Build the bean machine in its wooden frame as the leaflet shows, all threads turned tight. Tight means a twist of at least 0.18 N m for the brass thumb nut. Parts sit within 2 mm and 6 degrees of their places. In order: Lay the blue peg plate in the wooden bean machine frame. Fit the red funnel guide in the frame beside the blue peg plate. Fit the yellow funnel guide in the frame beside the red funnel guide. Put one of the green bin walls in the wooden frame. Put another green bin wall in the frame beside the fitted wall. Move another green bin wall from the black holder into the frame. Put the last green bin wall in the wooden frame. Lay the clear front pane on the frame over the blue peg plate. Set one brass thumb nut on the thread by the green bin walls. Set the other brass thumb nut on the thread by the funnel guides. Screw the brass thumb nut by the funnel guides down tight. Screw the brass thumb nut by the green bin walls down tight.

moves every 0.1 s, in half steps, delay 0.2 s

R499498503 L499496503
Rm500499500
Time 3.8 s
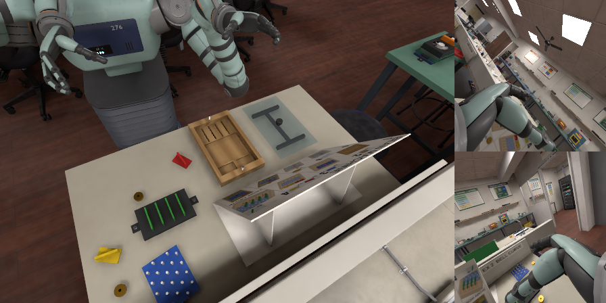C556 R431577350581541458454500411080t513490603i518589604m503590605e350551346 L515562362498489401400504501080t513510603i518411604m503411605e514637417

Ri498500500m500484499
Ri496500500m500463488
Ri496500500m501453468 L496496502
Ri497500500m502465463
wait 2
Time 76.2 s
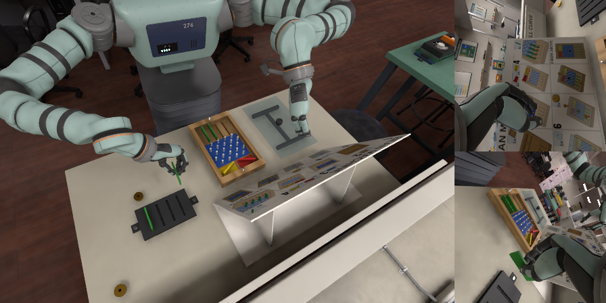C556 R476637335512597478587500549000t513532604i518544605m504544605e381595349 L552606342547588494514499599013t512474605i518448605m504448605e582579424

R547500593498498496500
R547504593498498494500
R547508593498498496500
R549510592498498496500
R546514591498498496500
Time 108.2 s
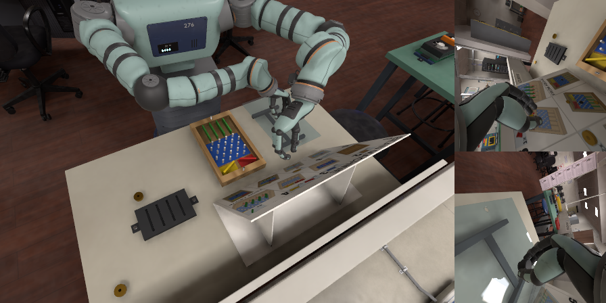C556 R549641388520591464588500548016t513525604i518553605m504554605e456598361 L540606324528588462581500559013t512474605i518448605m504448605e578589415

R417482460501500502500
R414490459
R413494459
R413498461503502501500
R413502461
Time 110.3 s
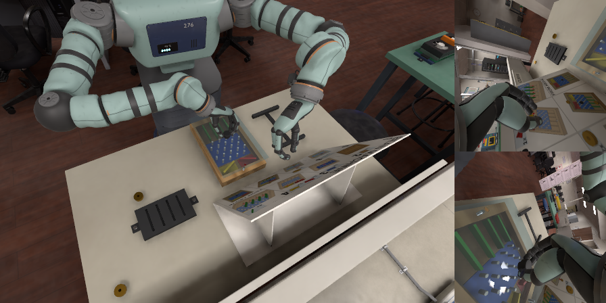C556 R506643365519592466588499547016t513525604i518553605m504554605e409599344 L540606324528588462581500559013t512474605i518448605m504448605e578589415

R498498501502500499500
hold
hold
hold
hold
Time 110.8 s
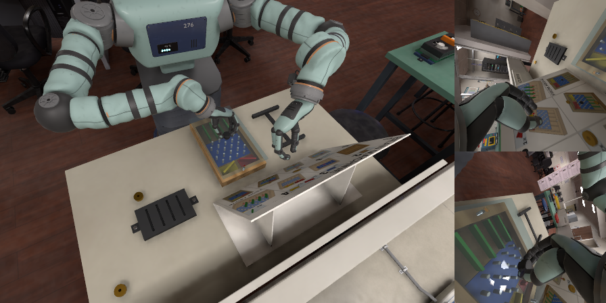C556 R506644365519593468589498546016t513525604i518553605m504554605e408600344 L540606324528588462581500559013t512474605i518448605m504448605e578589415

hold
R497498503
hold
R498500501
R498500501
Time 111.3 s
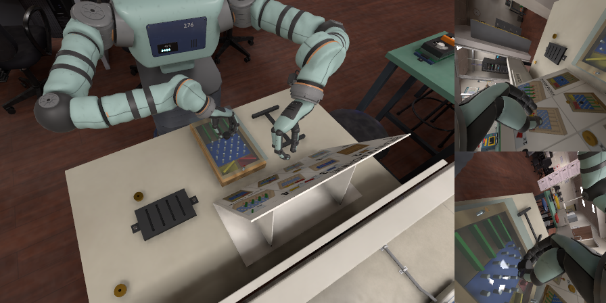C556 R506644365519593468589498546016t513525604i518553605m504554605e408600344 L540606324528588462581500559013t512474605i518448605m504448605e578589415

R497500503
R497502503
R499504503t503522492m500492497
R499504503
R499506503
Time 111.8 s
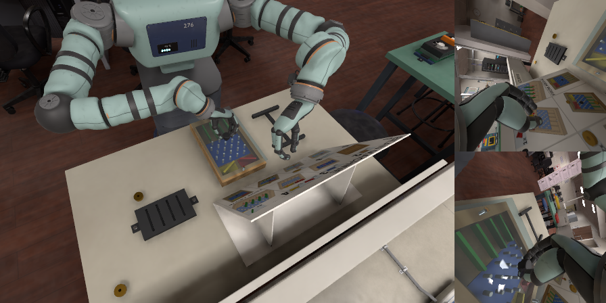C556 R506645365519593468589498546016t513525604i518553605m504554605e408601344 L540606324528588462581500559013t512474605i518448605m504448605e578589415

R498506501
R498506501
R499506503
R499504503
R497502503
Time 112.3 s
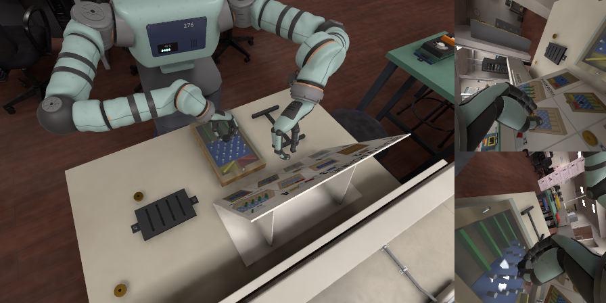C556 R506648365519593468589498546016t513525604i518553605m503554605e408603345 L540606324528588462581500559013t512474605i518448605m504448605e578589415

R497502503
hold
hold
Rt502511497i500492498m500496499
Rt501500500i500499500m500499500
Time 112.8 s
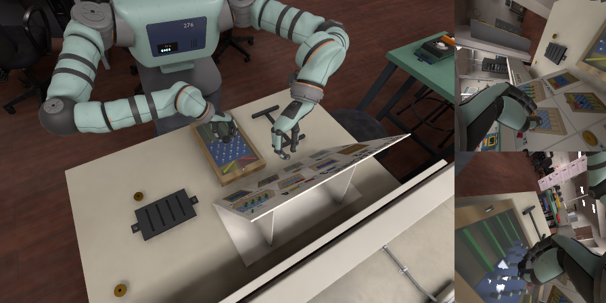C556 R506649366519593468589498546020t513522605i518555606m503555605e408604345 L540606324528588462581500559013t512474605i518448605m504448605e578589415

Rt500499500i500501500m500501500
Rt500499500i500501500m500502500
Rt500499500i500502500m500502500
Rt500498500i500503500m500503500
R500498500t500491500i500509500m500508500
Rt500492500
hold
Rt500498500
Rm501501500
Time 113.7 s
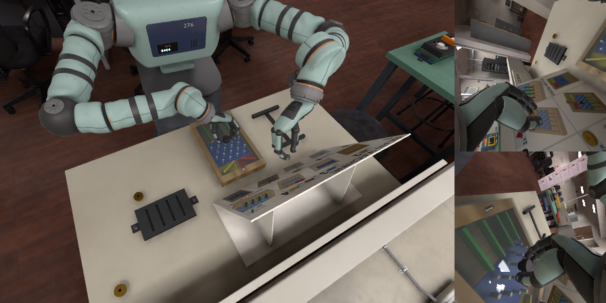C556 R506650365519593468589498546035t513515605i518564606m503563605e408604345 L540606324528588462581500559013t512474605i518448605m504448605e578589415

hold
Ri500499500
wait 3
R497494503
hold
R498492501
R498486501
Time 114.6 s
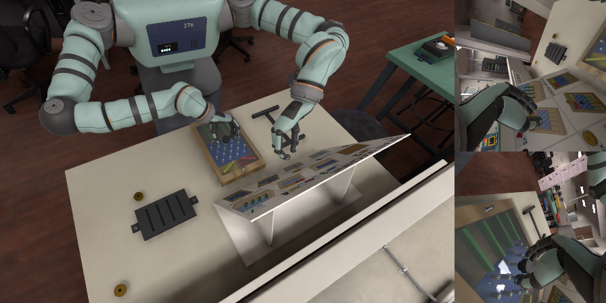C556 R505649365519593468589498546037t513514605i518564606m504564605e408604345 L540606324528588462581500559013t512474605i518448605m504448605e578589415

R499476503
R499466503
R481466486503506501500
R446476462508516503500
R422482447513524505500
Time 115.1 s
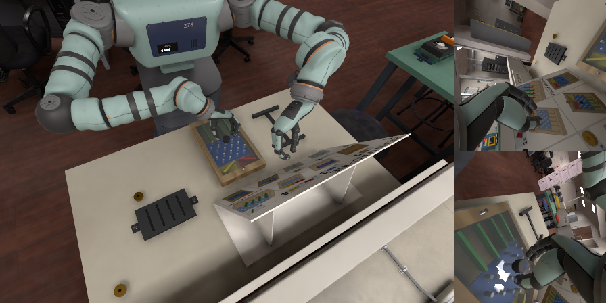C556 R505644365519593468589498546037t513514605i518564606m504564605e406599344 L540606324528588462581500559013t512474605i518448605m504448605e578589415

R415484441516526506500
R415488441514526507500
R417490440515528509500
R419490439514528507500
R419494439512524503500
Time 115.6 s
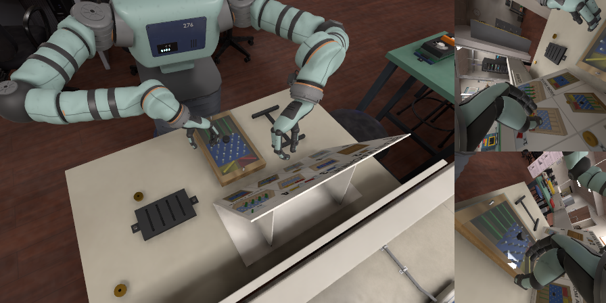C556 R484640349507597477597498524037t513514605i518564606m504564605e384591347 L540606324528588462581500559013t512474605i518448605m504448605e578589415

R416498443512520502500
R415500441512520502500
R417504440513522501500
R418510442513524501500
R421518445513522501500
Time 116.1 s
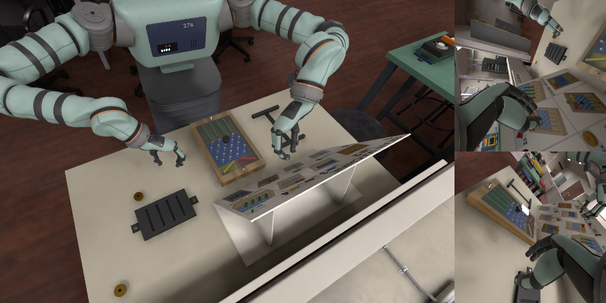C556 R458640330501600491600499499037t513514605i518564606m504564605e366588356 L540606324528588462581500559013t512474605i518448605m504448605e578589415

R430528450512522502500
R449534463507516501500
R475536483503508501500
R492530497500502500500
R498518501
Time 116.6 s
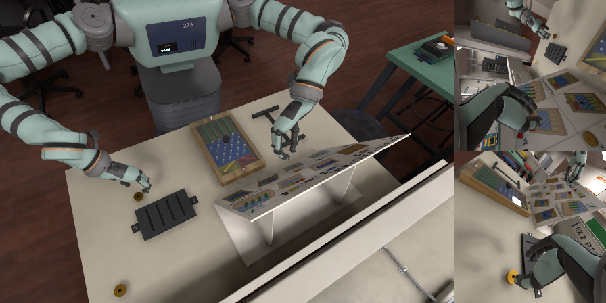C556 R443649318500600500599500483037t513514605i518564606m504564605e360590360 L540606324528588462581500559013t512474605i518448605m504448605e578589415

R501508502
hold
hold
hold
hold
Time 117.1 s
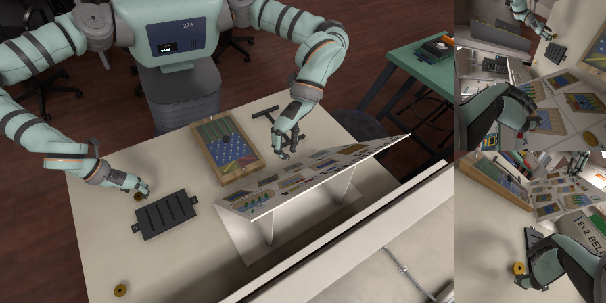C556 R442652318500600500599500483037t513514605i518564606m504564605e360592360 L540606324528588462581500559013t512474605i518448605m504448605e578589415

hold
hold
hold
R502498504
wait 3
R501504502
R501514502
R501518502
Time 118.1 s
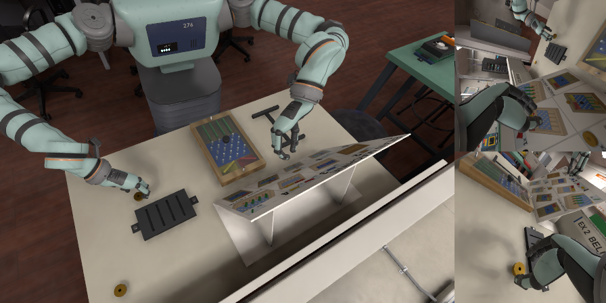C556 R443652318500600500599500483037t513514605i518564606m504564605e360592360 L540606324528588462581500559013t512474605i518448605m504448605e578589415

R501518502
R501514502
R501508502
R501504502
hold
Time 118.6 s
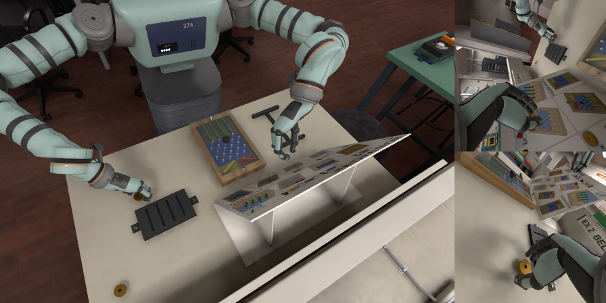C556 R443658318500600500599500483037t513514605i518564606m504564605e361595360 L540606324528588462581500559013t512474605i518448605m504448605e578589415

hold
hold
Rt500505500i500494500m500495500
hold
Rt500505500i500493500m500495500
Rt500505500i500493500m500495500
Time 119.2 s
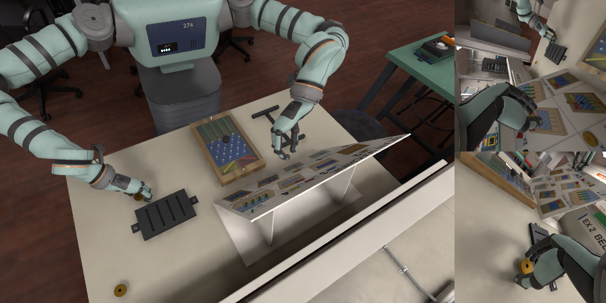C556 R443658318500600500599500483029t513518605i518559606m504560605e361595360 L540606324528588462581500559013t512474605i518448605m504448605e578589415

Rt500504500i500493500m500495500
Rt500505500i500493500m500495500
Rt500499500i500499499m500495500
Rt500502500i500496499m500499500
Rt500507498i499494498m500499499
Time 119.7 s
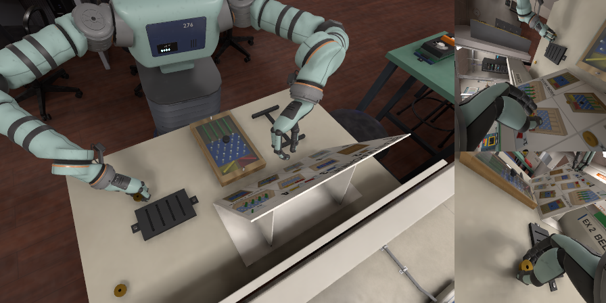C556 R443658318500600500599500483021t513520605i518552606m504554606e361595360 L540606324528588462581500559013t512474605i518448605m504448605e578589415

Rt501512497i499492498m500498498
R499496503t501512497
R499492503i500492498m500497499
R501486502m500496499
R501480502t501511497
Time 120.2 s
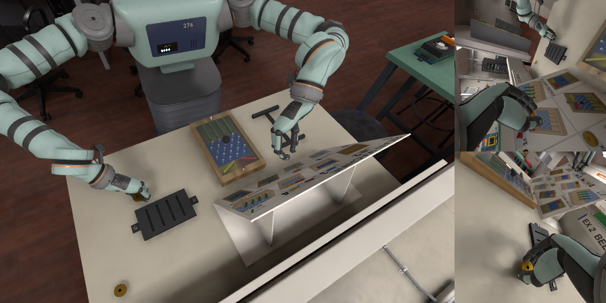C556 R443658318500600500599500483018t512522604i518551606m504554605e361595360 L540606324528588462581500559013t512474605i518448605m504448605e578589415

R501474502
R499468503i499492497
R503456507501498502500t502512497e505478496
R512442517501494502500e507472495
R519442529500486500500
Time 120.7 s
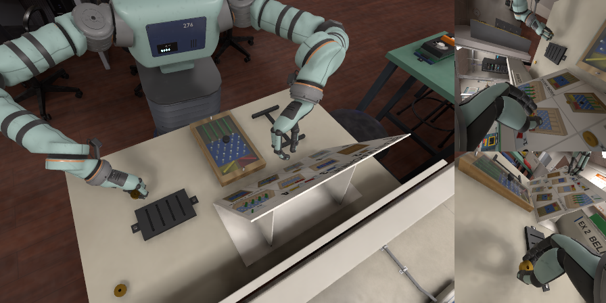C556 R443649319500600500599500484018t512522604i518551606m504554605e360591360 L540606324528588462581500559013t512474605i518448605m504448605e578589415

R526460541500476500500
R534476548500468500500
R538484553502464499500
R539488555502466499500
R540488557500466500500
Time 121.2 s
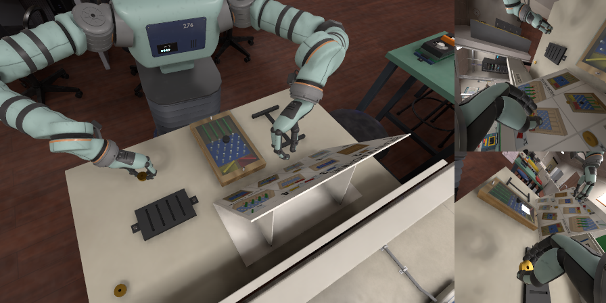C556 R452641331500600500599500511018t513522604i518551606m504554605e363588358 L540606324528588462581500559013t512474605i518448605m504448605e578589415

R538488558500466500500
R538490558500466500500
R538492558500466500500
R540492557502466499500
R539494555502466499500
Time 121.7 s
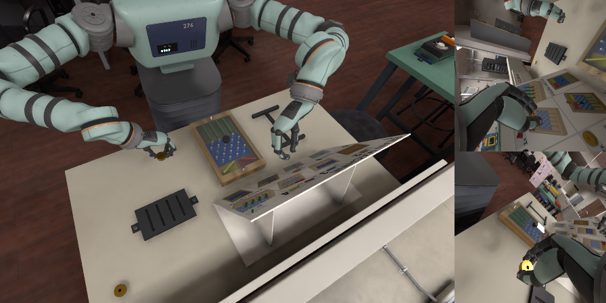C556 R461639345499600499592501540018t513522604i518551606m504554605e371591353 L540606324528588462581500559013t512474605i518448605m504448605e578589415

R539496555500466500500e549508477
R538496558500466500500e551506478
R538498558502466499500
R537500556499466498500
R537502556499466498500
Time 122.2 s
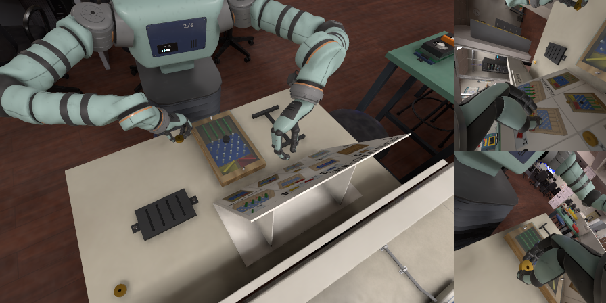C556 R473639362500600500571500570018t513522604i518551606m504554605e384593347 L540606324528588462581500559013t512474605i518448605m504448605e578589415

R538504558502466499500
R539504555500466500500
R539506555500466500500
R538506558500466500500
R535506557500466500500
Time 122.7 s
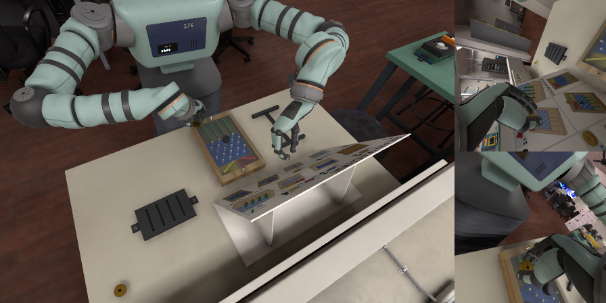C556 R484641378500600500544500590018t513522604i518551606m504554605e403597344 L540606324528588462581500559013t512474605i518448605m504448605e578589415

R534506553502466499500
R531506546501472497500
R521506532499480498500
R511508521500488500500
R506508513
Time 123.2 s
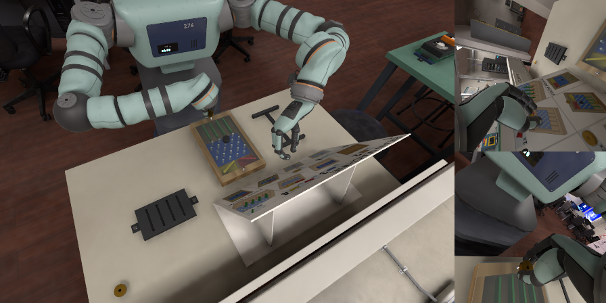C556 R492643389500600500521500598018t513522604i518551606m504554605e420600345 L540606324528588462581500559013t512474605i518448605m504448605e578589415

R501504506499498498500
R499500503499500498500
hold
hold
hold
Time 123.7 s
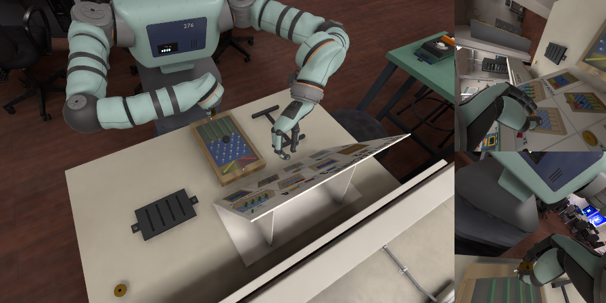C556 R493645391500600500519500598018t513522604i518551606m504554605e422601346 L540606324528588462581500559013t512474605i518448605m504448605e578589415

hold
hold
hold
R496498502
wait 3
R496498502500498500500
R490498502501494502500
R490500502502492504500
R494502502
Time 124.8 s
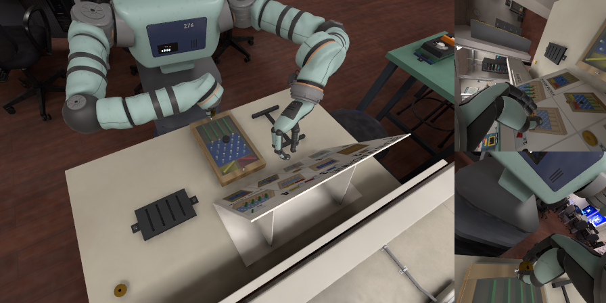C556 R492645391500600500517500598018t513522604i518551606m504554605e422602345 L540606324528588462581500559013t512474605i518448605m504448605e578589415

R498504501
R498504501
R498504501
R498504501
R498506501
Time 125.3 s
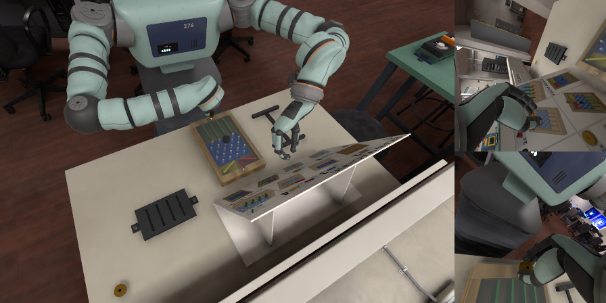C556 R491647391499600501514499599018t513522604i518551606m504554605e422603346 L540606324528588462581500559013t512474605i518448605m504448605e578589415

R498508501
R498506501 L498498501
R498502501
R498500501500508500500
R497498503500522500500
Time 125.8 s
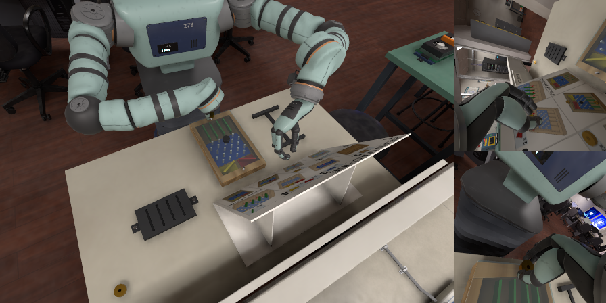C556 R491649391499600501514499599018t513522604i518551606m504554605e422604346 L540606324528588462581500559013t512474605i518448605m504448605e578589415

R497498503499532498500
R499498503499536498500
R499496503500536500500t501511498m500495498
R499496503500536500500
R499496503500536500500e477490497
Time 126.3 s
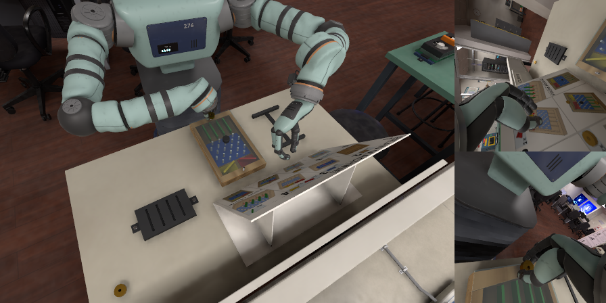C556 R491649391499600501539499592017t513523604i518550605m503555606e416604345 L540606324528588462581500559013t512474605i518448605m504448605e578589415

R499496503500536500500
R499496503500536500500
R498496501500536500500
R498496501499528498500
R498496501499514498500
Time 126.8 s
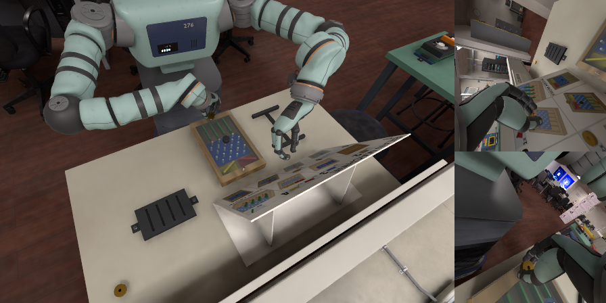C556 R492649391499600501571500571017t512523605i518550605m503555606e411601344 L540606324528588462581500559013t512474605i518448605m504448605e578589415

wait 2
Rt502508498i499494498
Rt501503499i500498499m500498499
R498498501t500499500i500501500m500501500
Rt500499500i500501500m500501500
Rt500498500i500501500m500502500
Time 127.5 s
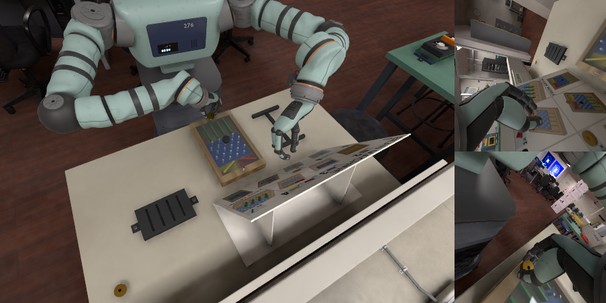C556 R492649391500600501575499566021t512521605i518552606m503557606e410601344 L540606324528588462581500559013t512474605i518448605m504448605e578589415

Rt500498500i500502500m500502500
Rt500495500i500506500m500505500
Rt501493500i500514500m500507500
Rt501495500i500510500
hold
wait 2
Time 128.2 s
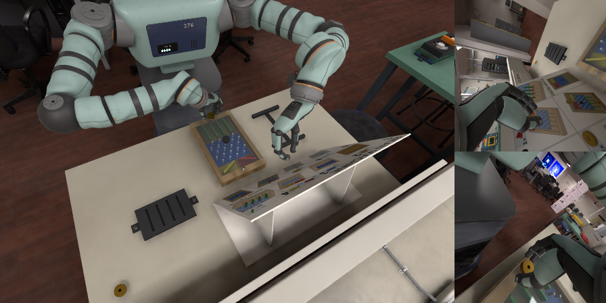C556 R492649391500600501575499566036t513515605i518564606m503564606e410601344 L540606324528588462581500559013t512474605i518448605m504448605e578589415

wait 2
R498496501
R498494501i499500500
R499494503
R499490503
R499484503
R498474501
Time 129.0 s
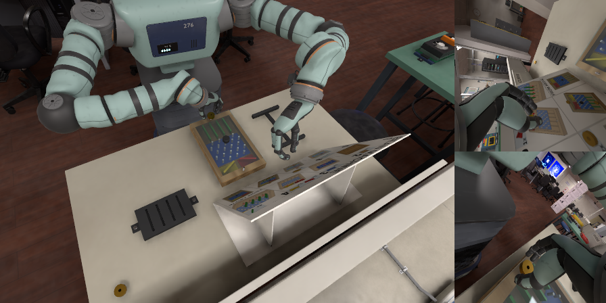C556 R492648391500600501575499566037t513515605i517565606m503565606e410600344 L540606324528588462581500559013t512474605i518448605m504448605e578589415

R497464497500502500500
R484468463500516500500
R469478424500532500500
R461484406500542500500
R460486402500544500500
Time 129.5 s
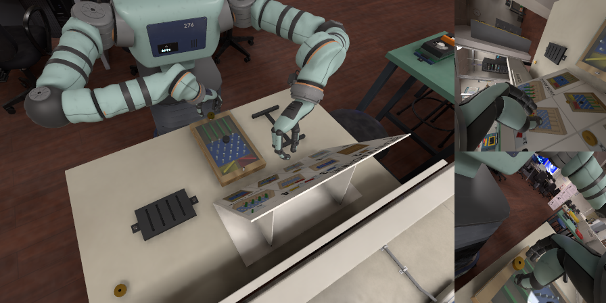C556 R489641382500600501583499556037t513514605i517565606m503565606e402594344 L540606324528588462581500559013t512474605i518448605m504448605e578589415

R460486402498544501500
R462486403499546503500
R463486405498546501500
R462488403498548501500
R462490403498550501500
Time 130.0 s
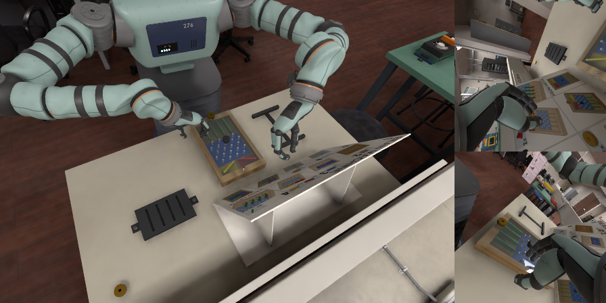C556 R477638352500600501599500511037t513514605i517564606m503565606e383589348 L540606324528588462581500559013t512474605i518448605m504448605e578589415

R462492403498550501500
R462492403498546501500
R463494405498540501500
R463496405498536501500
R462498403498534501500
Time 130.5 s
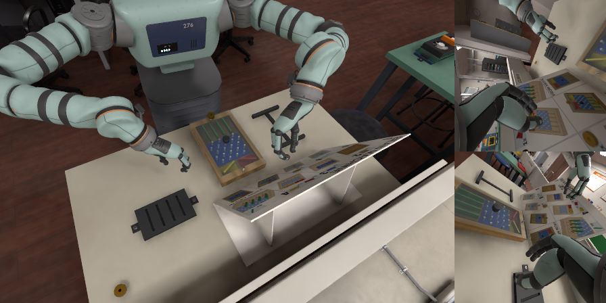C556 R467636324500600501595500468037t513514605i517564606m503565606e375586351 L540606324528588462581500559013t512474605i518448605m504448605e578589415

R462500403498534501500e509500496
R464504402498536501500e515498494
R465506404498538501500e523508488
R465508404498540501500e527514486
R465510404498540501500e533510486
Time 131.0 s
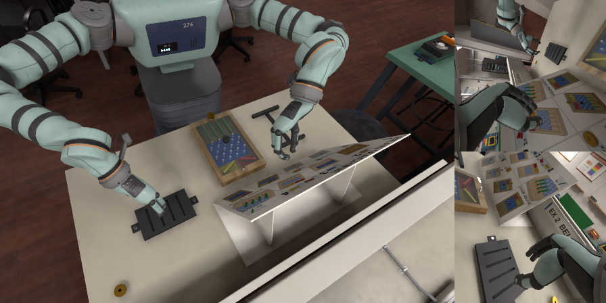C556 R457638296500600501578501437037t513514605i517564606m503565606e377586350 L540606324528588462581500559013t512474605i518448605m504448605e578589415

R465512404498542501500e544514481
R466512406496542502500
R466514408496540502500
R469524413498540501500
R474534424498536501500
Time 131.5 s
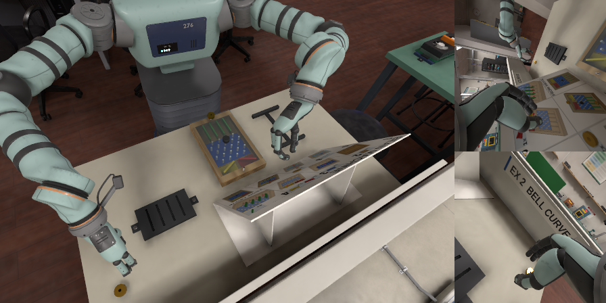C556 R447642268501600501548501412037t513514605i517564606m503565606e387590346 L540606324528588462581500559013t512474605i518448605m504448605e578589415

R486536452496522502500
R496536482
R499528498
R502516504
hold
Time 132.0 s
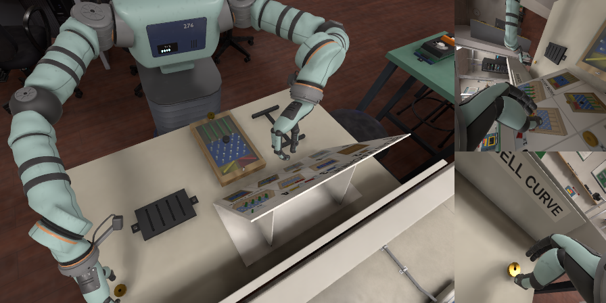C556 R444651258500600500535500406037t513514605i517564606m503565606e399597344 L540606324528588462581500559013t512474605i518448605m504448605e578589415

R501500506
hold
R500496504
hold
hold
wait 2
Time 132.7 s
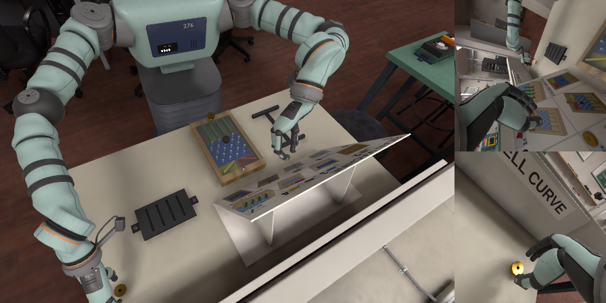C556 R444652259500600500535500406037t513514605i517564606m503565606e399597344 L540606324528588462581500559013t512474605i518448605m504448605e578589415

R501496506
hold
R501494506
hold
R500496504
hold
R500500504
